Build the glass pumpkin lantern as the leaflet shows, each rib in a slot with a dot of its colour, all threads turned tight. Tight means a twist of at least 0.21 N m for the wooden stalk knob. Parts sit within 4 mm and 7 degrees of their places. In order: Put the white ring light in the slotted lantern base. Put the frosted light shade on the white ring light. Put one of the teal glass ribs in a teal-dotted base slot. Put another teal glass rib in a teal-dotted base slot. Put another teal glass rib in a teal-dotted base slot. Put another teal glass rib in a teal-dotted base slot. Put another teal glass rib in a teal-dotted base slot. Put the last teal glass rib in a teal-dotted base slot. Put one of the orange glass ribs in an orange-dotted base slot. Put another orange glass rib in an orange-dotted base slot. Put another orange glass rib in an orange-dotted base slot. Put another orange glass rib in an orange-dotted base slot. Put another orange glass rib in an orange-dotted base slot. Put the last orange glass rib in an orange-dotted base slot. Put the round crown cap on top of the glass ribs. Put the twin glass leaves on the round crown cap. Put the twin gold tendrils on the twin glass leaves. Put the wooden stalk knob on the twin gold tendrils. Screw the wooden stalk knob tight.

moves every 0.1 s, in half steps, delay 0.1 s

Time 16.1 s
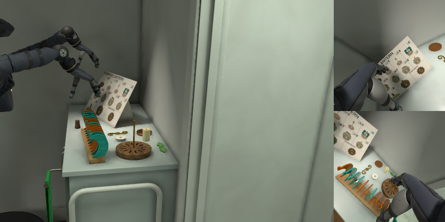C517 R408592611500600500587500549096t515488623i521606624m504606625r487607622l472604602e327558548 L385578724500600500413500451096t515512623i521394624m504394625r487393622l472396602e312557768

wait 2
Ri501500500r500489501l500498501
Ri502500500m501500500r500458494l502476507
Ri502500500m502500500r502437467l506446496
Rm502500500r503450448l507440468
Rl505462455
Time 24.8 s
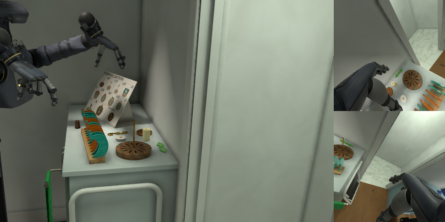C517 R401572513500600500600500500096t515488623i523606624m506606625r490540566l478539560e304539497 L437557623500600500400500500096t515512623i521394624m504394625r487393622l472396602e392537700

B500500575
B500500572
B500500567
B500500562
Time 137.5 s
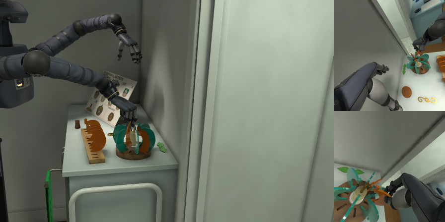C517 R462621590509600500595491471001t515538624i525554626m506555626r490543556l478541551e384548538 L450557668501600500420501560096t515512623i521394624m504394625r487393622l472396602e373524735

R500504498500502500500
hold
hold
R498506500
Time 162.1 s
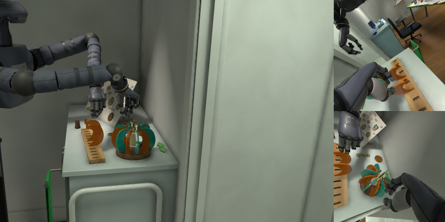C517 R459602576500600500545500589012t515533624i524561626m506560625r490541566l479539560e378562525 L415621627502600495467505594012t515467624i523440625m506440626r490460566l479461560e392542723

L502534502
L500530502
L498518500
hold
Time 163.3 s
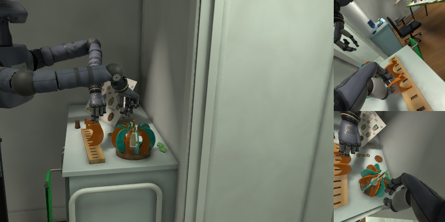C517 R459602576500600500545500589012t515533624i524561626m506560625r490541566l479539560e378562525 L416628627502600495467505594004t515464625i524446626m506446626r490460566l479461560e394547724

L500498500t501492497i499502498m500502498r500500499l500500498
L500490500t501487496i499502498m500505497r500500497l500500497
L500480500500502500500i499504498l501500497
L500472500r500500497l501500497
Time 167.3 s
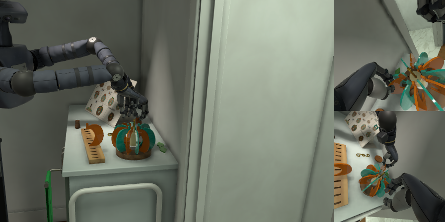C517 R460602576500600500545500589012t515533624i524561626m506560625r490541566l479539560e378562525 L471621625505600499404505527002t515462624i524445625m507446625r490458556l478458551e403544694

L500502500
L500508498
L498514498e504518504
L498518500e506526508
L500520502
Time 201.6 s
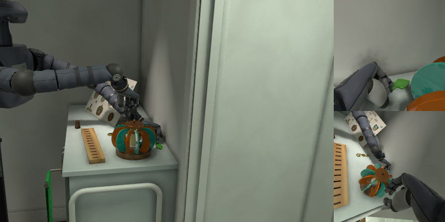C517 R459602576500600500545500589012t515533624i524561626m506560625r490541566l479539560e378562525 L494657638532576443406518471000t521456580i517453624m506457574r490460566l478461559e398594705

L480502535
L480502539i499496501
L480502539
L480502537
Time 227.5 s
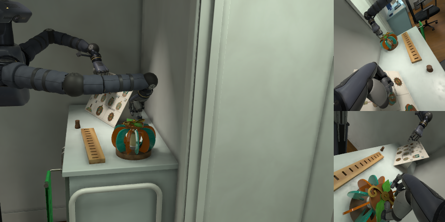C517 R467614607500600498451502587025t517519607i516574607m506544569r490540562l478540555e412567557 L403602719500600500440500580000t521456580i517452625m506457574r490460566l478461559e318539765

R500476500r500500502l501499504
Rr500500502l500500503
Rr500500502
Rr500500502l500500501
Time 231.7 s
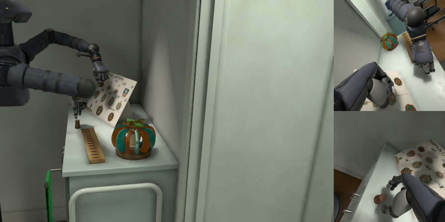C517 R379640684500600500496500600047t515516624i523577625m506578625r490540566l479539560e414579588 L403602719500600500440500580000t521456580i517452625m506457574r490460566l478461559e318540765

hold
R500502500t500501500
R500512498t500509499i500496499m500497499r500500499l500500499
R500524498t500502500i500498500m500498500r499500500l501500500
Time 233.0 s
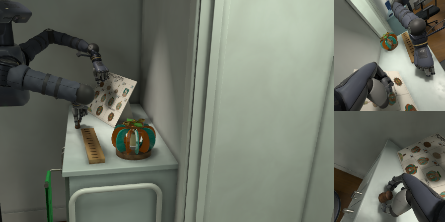C517 R379651685500600500496500600042t515518624i523575626m506575625r490540567l478539560e413586588 L403602719500600500440500580000t521456580i517452625m506457574r490460566l478461559e318540765

Rt500512500i500487500m500488500
Rt500512500i500490500m500487500
Rt500504500i500494500m500494500
Rt500504499i500495499m500498499r500500499
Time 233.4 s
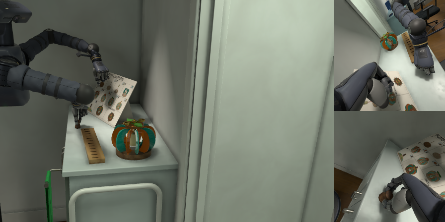C517 R379651685500600500496500600021t515528625i524564626m506564626r490540567l478539560e413586588 L403602719500600500440500580000t521456580i517452625m506457574r490460566l478461559e318540765

Rt501514496i499491497m500494497r500500497l501500498
Rt502521493i498489496m500492496l501500497
Rr500500497
Rt503521493i498488496m499490496r500500497l501500497
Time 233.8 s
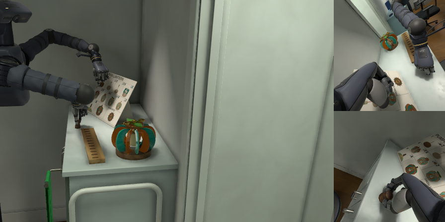C517 R379651685500600500496500600018t515529624i524563626m507563625r490540564l479539558e413586588 L403602719500600500440500580000t521456580i517452625m506457574r490460566l478461559e318540765

R500498498i498487496r500500497
R500494498r500500497l500500498
R500482500r500500497l500500498
R504470498
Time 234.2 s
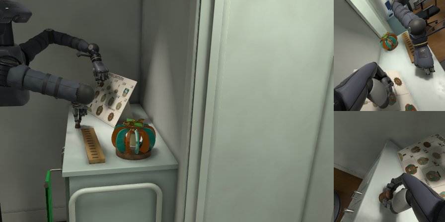C517 R379650684500600500496500600018t515529624i524562626m506563625r490540560l479539555e413585588 L403602719500600500440500580000t521456580i517452625m506457574r490460566l478461559e318540765

R515454485500498500500r500501497l500501498e511458479
R533440470500492500500
R554436453500486500500
R569438439500482500500t502521493r499501499l500501498
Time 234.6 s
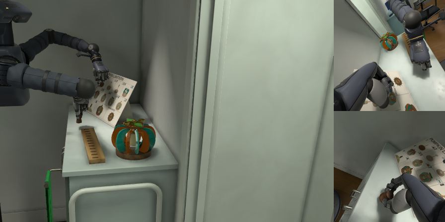C517 R384639680500600500492500600017t516530624i524562626m505563625r490541557l479540553e415574580 L403602719500600500440500580000t521456580i517452625m506457574r490460566l478461559e318540765

R577442430500480500500t502524491i497486495m500489495
R581446428500480502500t502527490i497485495m500488495r500501499
R581450428498478502500t502528489i497484494m500487494r500502499
R581450430498478500500
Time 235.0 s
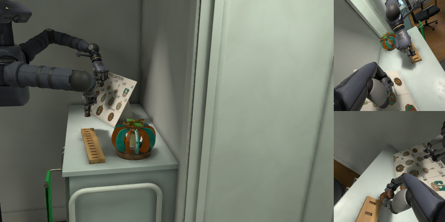C517 R401626665500600500477500597017t515530624i524562626m505563625r490542556l478541551e413566561 L403602719500600500440500580000t521456580i517452625m506457574r490460566l478461559e317540765

R581452430500478500500
R583452428500480500500t503526490i497485494
R582452426498480500500
R581450428498478500500t502524491i498486495m500488495e493486480 Le500500500
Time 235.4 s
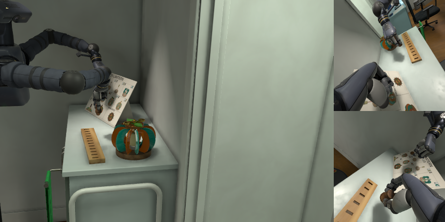C517 R419615649501600501462500592017t515530624i524561626m505563625r490543556l478541551e410566551 L403602719500600500440500580000t521456580i517452625m506457574r490460566l478461559e317540765

R581450428498478500500e496480490
R583452430498480500500
R583452430498480500500t502523492m500489496
R581452428498478500500i497487495
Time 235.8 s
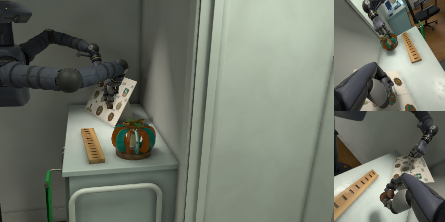C517 R437604633501600501447499585017t515530624i525561626m505563625r490543556l478541551e409562549 L403602719500600500440500580000t521456580i517452625m506457574r490460566l478461559e317540765

R581452428498478500500t502522492
R581456428496480500500e516472545
R579472432496480500500t502521493i497488496m501490496e515474555
R573494438498482500500e517484563
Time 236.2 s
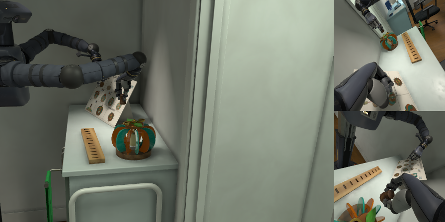C517 R455594617500600501434499575017t515530624i525561625m505563625r490543556l478541551e412558558 L403602719500600500440500580000t521456580i517452625m506457574r490460566l478461559e317540765

R556530451496486500500t503522492
R538558466496490498500
R521562479496494498500
R508546492
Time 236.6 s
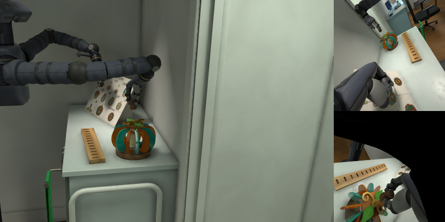C517 R466601608500600501427499568017t516530624i524561626m507563625r490543556l478541551e414561567 L403602719500600500440500580000t521456580i517452625m506457574r490460566l478461559e318539765

R500526500t502524492i497486495m499489495
hold
Rm499488495
Rm500489495
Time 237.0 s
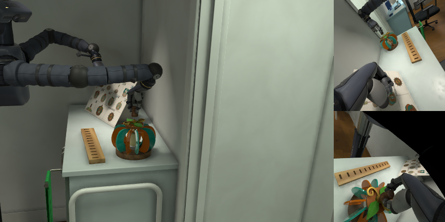C517 R466606607500600500427500568017t516530624i524561626m506563625r490543556l478541551e414562567 L403602719500600500440500580000t521456580i517452625m506457574r490460566l478461559e318539765

R500502498
R500510498500500504500
R498518500498500506500
R500522502
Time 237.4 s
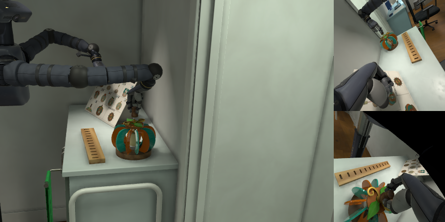C517 R466608607498600500427499568017t516530624i524561626m506563625r490543556l478541551e415563569 L403602719500600500440500580000t521456580i517452625m506457574r490460566l478461559e318539765

R500520500t502523492i497487495
R500512500
hold
Rt502525491i497486495
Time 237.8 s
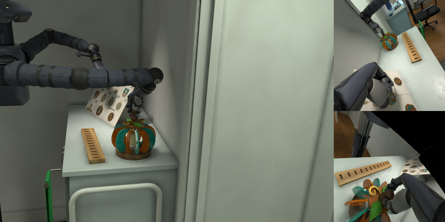C517 R466611607498600499427499568018t515529624i524561625m506563625r490543556l478541551e415565569 L403602719500600500440500580000t521456580i517452625m506457574r490460566l478461559e318539765

R500500500t503527490m500488495
R500500500500504500500
R500500500500526500500
R500500500500552500500m499488495e482504421
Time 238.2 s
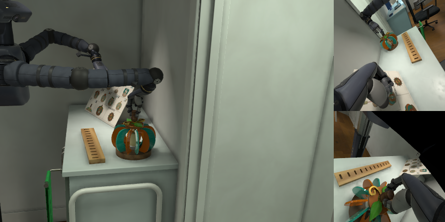C517 R466611607498600499430499571018t516529624i524561625m507563625r490543556l478541551e414565565 L403602719500600500440500580000t521456580i517452625m506457574r490460566l478461559e318539765

R500500500500578500500t502526490
R500500500500596500500
R500502500500604498500t502525491m500489496e448494386 Le500500500
R502502500502604498500
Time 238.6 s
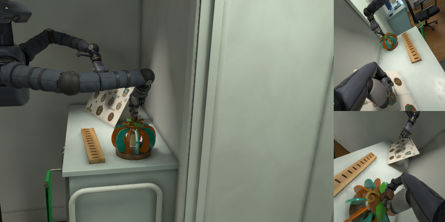C517 R466611607498600500485500599017t515529624i523561626m506563625r490543556l478541551e406565542 L403602719500600500440500580000t521456580i517452625m506457574r490460566l478461559e317540765

R502500500502594498500e454476428 Le500500500
R502500500502584500500
R502500500502580500500t503524492i498487496
R502500500500578500500t503523492m499490496
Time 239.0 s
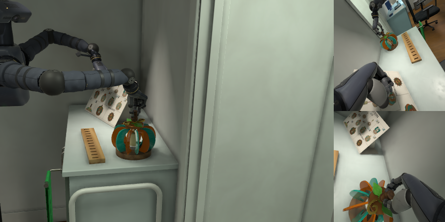C517 R466611607499600502552499586018t515529624i524561626m506563625r490543556l478541551e398561530 L403602719500600500440500580000t521456580i517452625m506457574r490460566l478461559e317540765

R502500500500576500500i498488496e494470496
R502502500500576500500t502522493
R502502500500578500500t502520494m500491497e511476517
R502502500500580502500i498489496
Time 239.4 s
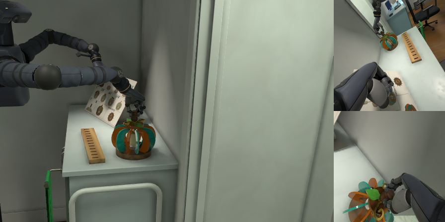C517 R466611607501600502590498543017t515529624i524561626m506563625r490543556l478541551e398555531 L403602719500600500440500580000t521456580i517452625m506457574r490460566l478461559e317540765

R502502500500588502500t503519494
R502502500500598500500m500492497e539484564
R502502500500604500500i497490497
R500502498500606500500e542486588
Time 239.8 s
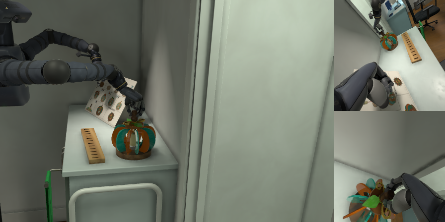C517 R467611607502600502597498475018t515529624i524560626m506562625r490543556l478541551e405552543 L403602719500600500440500580000t521456580i517452625m506457574r490460566l478461559e318540765

R500502498500606502500t503521493i497489496
R500502498500606502500
R500502498500604502500e529504595
R498504498500602502500e519480597
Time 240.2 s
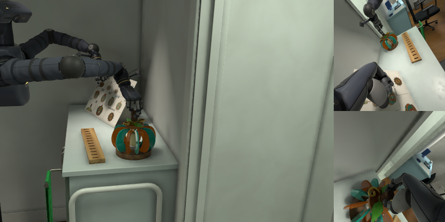C517 R467611607503600500549499413018t515529624i523561626m506562625r490543556l478541551e412552563 L403602719500600500440500580000t521456580i517452625m506457574r490460566l478461559e318540765

R498502500500586500500t503523492i498488496m500491496e510474586
R498502500500566500500t503524492m500490496e505488562
R498502500500536500500t503525491i498487495
R500502498500512500500
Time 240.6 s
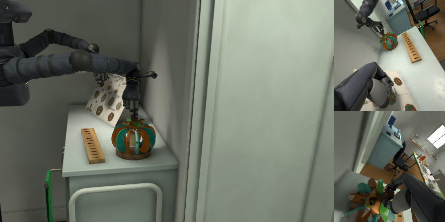C517 R467611607502600498492498400018t515529624i524561626m506563625r490543556l478541551e414548576 L403602719500600500440500580000t521456580i517452625m506457574r490460566l478461559e318540765

Rt503524492
hold
Rt503520494i498490497m500492497
R500502500502498502500t501508498i499496499m500497499
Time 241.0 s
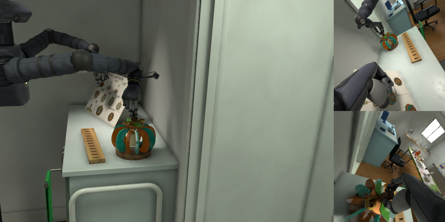C517 R467611607502600498489498401017t515529624i524561626m506562625r490543556l478541551e414549577 L403602719500600500440500580000t521456580i517452625m506457574r490460566l478461559e318540765

R500502500502492502500t500499500i500501500m500501500
R500500500500472500500t500498500i500502500m500502500
R500500500500448500500t500497500i500503500m500503500
R500500498502424500500t500496500i500504500m500504500
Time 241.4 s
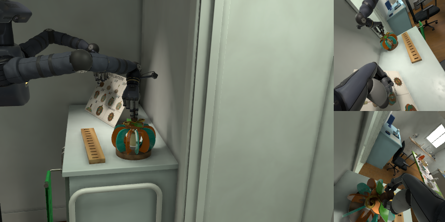C517 R467611607502600499511498401023t515526625i524564626m506565625r490543556l478541551e413547572 L403602719500600500440500580000t521456580i517452625m506457574r490460566l478461559e318540765

R498498498502406500500t500495500i500507500m500505500r500499502l501498502e480474423
R498496498500398500500t500498500r500498506l500498505
R498496498500396500500i500503500r500499504l500499504
R500496500500396500500t500501500l500500503e466498410
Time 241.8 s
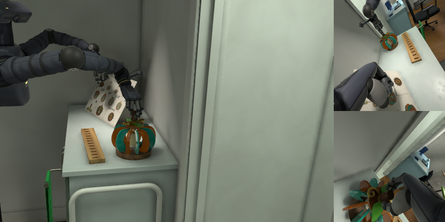C517 R466611607502600500576499435032t515523625i524570626m506570625r490541560l478539555e408544554 L403602719500600500440500580000t521456580i517452625m506457574r490460566l478461559e318540765

R500498500500398500500m501500500r500498504
R500498500500398500500l501500502e460514416
R502498500502398500500
R502498498502408500500r500500502l500500502
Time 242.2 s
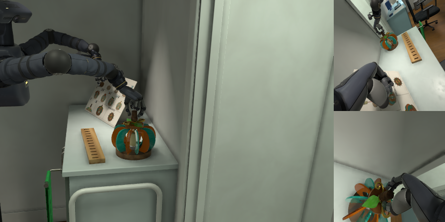C517 R466611607501600501600499509031t515523625i524570626m507570625r490539564l479539557e400546536 L403602719500600500440500580000t521456580i517452625m506457574r490460566l478461559e317540765

R502498498502420500500l500500502e478516463
R502498500502426500500r500501501
R502496500500430500500r500501501
R502498500500432500500l501500501
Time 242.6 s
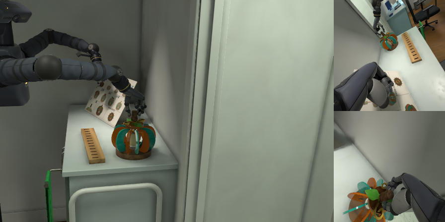C517 R466610607500600500578500563031t515523625i524570626m507570625r490540566l478539559e396550530 L403602719500600500440500580000t521456580i517452625m506457574r490460566l478461559e317540765

R502498500500430500500e510544502
R502500498500424500500
R502500498500418500500
R502498500500410500500
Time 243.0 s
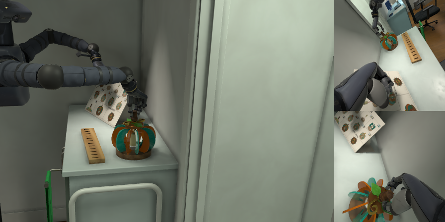C517 R466610607500600500531500595031t515523625i524570626m507570625r490540566l479539559e400558534 L403602719500600500440500580000t521456580i517452625m506457574r490460566l478461559e318540765

R500498502500402500500
R500500502500398500500
R500500502498396498500e549506610
R498498502498408498500
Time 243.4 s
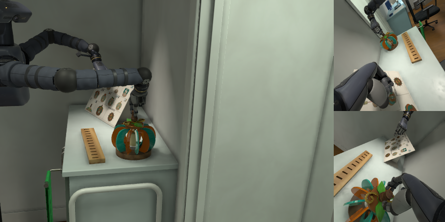C517 R467610607500600501457499590031t515523625i524570626m507570625r490540566l479539559e410562552 L403602719500600500440500580000t521456580i517452625m506457574r490460566l478461559e318539765

R498498500498426500500
R498500498498454500500
R500498498498482500500
hold
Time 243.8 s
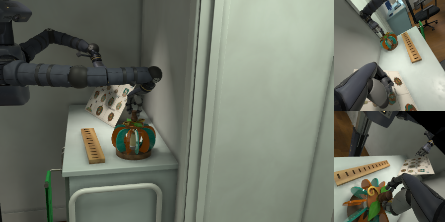C517 R466609607500600501427499568031t515523625i524570626m507570625r490540566l479539559e414563566 L403602719500600500440500580000t521456580i517452625m506457574r490460566l478461559e318539765

R500500498
Rt500501500i500497500m500499500
Rt500506500i500493500m500495500
hold
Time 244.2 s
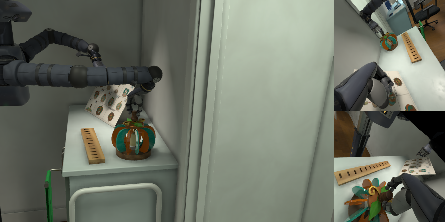C517 R466609607500600501427499568027t515525625i524567626m507568625r490540566l479539559e414562567 L403602719500600500440500580000t521456580i517452625m506457574r490460566l478461559e318539765

R500500500498502500500t500505500i499494500m500495500
Rt500501500i499497500m500499500
R500500500500502500500t500508498i499494498m499497499r500500499l500500499
R500500500500504500500t501516495i499491497m499493497r500500497l500500497
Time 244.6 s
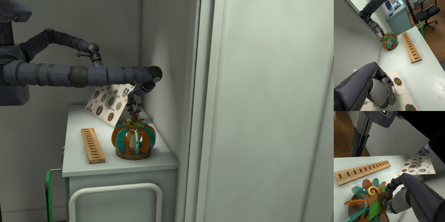C517 R466609607500600500428500569021t515528625i524563626m506565625r490540566l479539559e414562567 L403602719500600500440500580000t521456580i517452625m506457574r490460566l478461559e318539765

R500500500500520500500t502521493i498489496m499491496
R500500500500544498500r500500497l501500497e485492435
R500498498500568498500i498488496m500492497r500500497
R500498498502590500500r500500497l500500498
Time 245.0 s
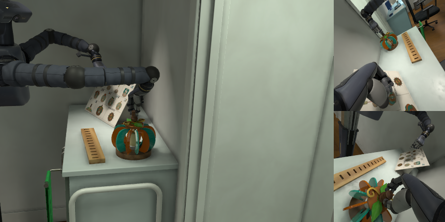C517 R466609607500600499453501588018t514530624i524563626m506563625r490540562l479540556e411562554 L403602719500600500440500580000t521456580i517452625m506457574r490460566l478461559e318540765

R500500498502602500500r500500497l500500498
R500498498502604498500e447482404
R500498500502596498500r500501497l500501498
R500498500502586498500e466468454
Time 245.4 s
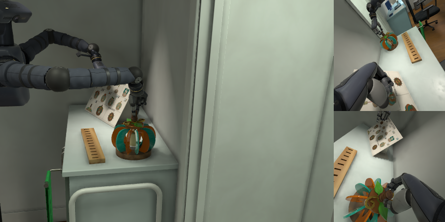C517 R466610607500600499526501596018t514530624i525563626m506563625r490540559l479540553e401559534 L403602719500600500440500580000t521456580i517452625m506457574r490460566l478461559e317540765

R500498500500580500500
R500498500500574500500t504520494r499501498l500501498
R500498500502572500500e490468494
R500500500502572500500e498476504
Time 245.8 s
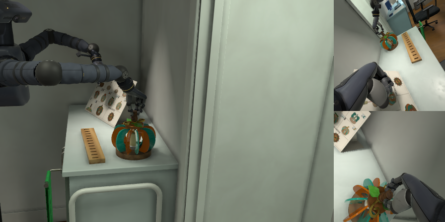C517 R466610607500600500575500566018t514530624i525563626m506563625r490541557l478541551e397552530 L403602719500600500440500580000t521456580i517452625m506457574r490460566l478461559e318540765

R500500500500578500500i497488496r500502499e509492514
R500500500498582500500
R500500500500588500500
R500500500500598500500t504517495i498489497m500493498
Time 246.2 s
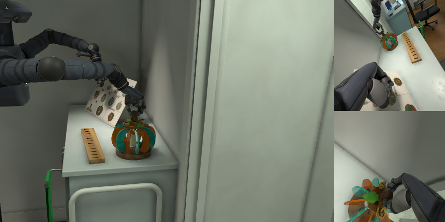C517 R466610607500600500599500510018t514530624i524563626m506563625r490543556l478541551e400549535 L403602719500600500440500580000t521456580i517452625m506457574r490460566l478461559e318540765

R502500500500602500500t504519494i498488496m500493497e540478576
R502500500500604500500i498487496m500492497
R502500500500604500500t503520494
R502500500500604502500e535500592
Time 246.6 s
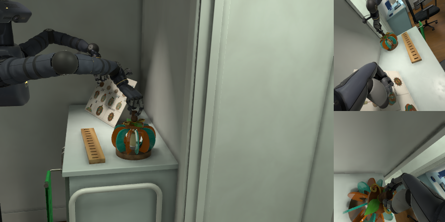C517 R466610607501600500577500437018t515529624i524562626m506563625r490543556l478541551e408547552 L403602719500600500440500580000t521456580i517452625m506457574r490460566l478461559e318540765

R502500498500604502500
R500500498498604502500e522508591
R500500498500594502500e514494585
R500500498500576500500
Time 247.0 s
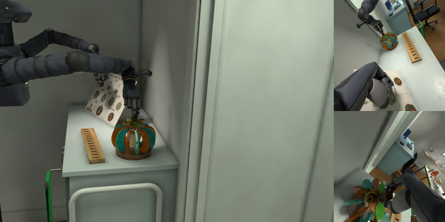C517 R466610607500600500512500401018t514529624i524562626m506563625r490543556l478541551e413547571 L403602719500600500440500580000t521456580i517452625m506457574r490460566l478461559e317540765

R500500500500550500500t505521493
hold
R500500498500504500500t505515495i498491497m500496498
Rt505515496
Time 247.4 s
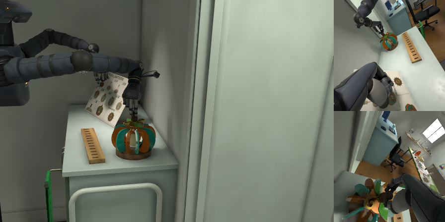C517 R466610607500600500490500401018t514529624i524562626m506563625r490543556l478541551e414549576 L403602719500600500440500580000t521456580i517452625m506457574r490460566l478461559e318540765

Rt505517495i498490497m500495498
Rt502509498i499495498m500497499
R500500498502498500500t499500500i500499500m500499500
R500500498502482500500t500499500i500501500m500501500
